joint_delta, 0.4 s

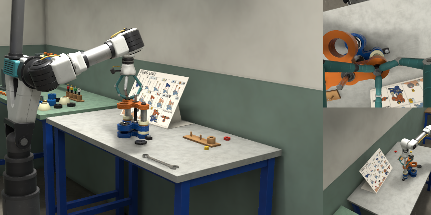R joints 116 13 -104 92 109 -80 26, 602 60 150, 1 1 -100, 66 75 1, 16, tips 0 -13 166, 13 5 166, -12 11 168. Torso joints 280. Base. Camera -711 -2015 644, 58 79 -21, 81 -59 1

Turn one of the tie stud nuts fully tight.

R507502506497508492505503t500499500i501501500m499500500 B500500500
